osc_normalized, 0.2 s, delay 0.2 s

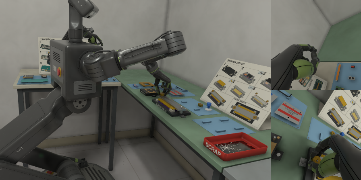R 476 -137 51, 2 -1 -100, 90 -43 2, 12, tips 20 34 123, 23 57 124, 6 66 126, -10 43 56, -22 42 51. L 329 469 229, 31 15 -94, -85 -40 -34, 0, tips 33 -78 94, 29 -110 121, 5 -40 64, -10 -37 59, -22 -38 55. Base. Camera -331 -1019 403, 55 78 -28, 83 -56 8

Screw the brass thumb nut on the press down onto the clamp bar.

[0.000, 0.000, 0.000, 0.000, 0.000, 0.000, 1.00, -0.007, -0.003, 0.005, 0.001, 0.006, 0.001, 0.000, 0.000, 0.000, 0.000, 0.000, 0.000, 0.000, 0.000, 0.000, 0.000, 0.000, 0.000, 0.000, 0.000, 0.000, 1.00, 0.000, 0.000, 0.000, 0.000, 0.000, 0.000, 0.000, 0.000, 0.000, 0.000, 0.000, 0.000, 0.000, 0.000, 0.000, 0.000, 0.000, 0.000]
